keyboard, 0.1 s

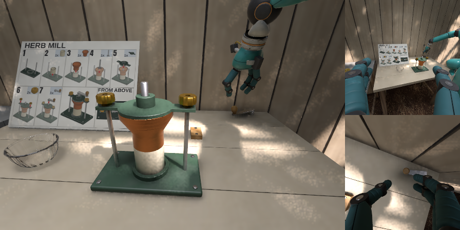R 223 124 512, 4 92 39, 94 -17 31, 46, tips 0 -32 146, 12 31 147, -12 31 147. L -456 -141 -161, 35 11 93, 94 0 -35, 126, tips 0 75 145, 12 -74 147, -12 -74 147. Base. Head -26 23. Camera 234, 0 39 92, 100 0 0

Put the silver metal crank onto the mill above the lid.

R> d4 f9 w7 i1
